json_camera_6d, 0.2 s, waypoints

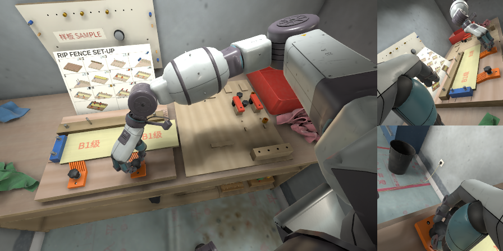R -193 134 604, 1 59 81, -68 60 -42, 21, tips 21 38 152, 34 79 154, 9 80 153. L -710 94 443, 26 37 89, -71 70 -8, 119, tips 21 14 152, 30 -130 154, 6 -130 154. Base. Head -27 54. Camera 654, 0 -59 -81
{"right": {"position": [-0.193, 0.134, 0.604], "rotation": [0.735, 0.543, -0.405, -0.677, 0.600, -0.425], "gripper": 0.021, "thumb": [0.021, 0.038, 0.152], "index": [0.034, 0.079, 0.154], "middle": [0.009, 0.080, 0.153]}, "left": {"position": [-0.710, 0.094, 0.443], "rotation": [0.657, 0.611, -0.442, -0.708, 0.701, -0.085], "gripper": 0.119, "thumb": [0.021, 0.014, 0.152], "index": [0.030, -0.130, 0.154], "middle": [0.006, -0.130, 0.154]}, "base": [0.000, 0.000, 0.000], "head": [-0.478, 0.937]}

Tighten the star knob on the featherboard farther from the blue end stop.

{"right": {"position": [-0.194, 0.135, 0.604], "rotation": [0.502, 0.698, -0.511, -0.865, 0.408, -0.292], "gripper": 0.006, "thumb": [0.025, 0.071, 0.139], "index": [0.031, 0.063, 0.149], "middle": [0.008, 0.066, 0.147]}, "left": {"position": [-0.712, 0.095, 0.444], "rotation": [0.657, 0.610, -0.443, -0.708, 0.701, -0.085], "gripper": 0.119, "thumb": [0.021, 0.014, 0.152], "index": [0.030, -0.130, 0.154], "middle": [0.006, -0.130, 0.154]}, "base": [0.000, 0.000, 0.000], "head": [-0.477, 0.937]}
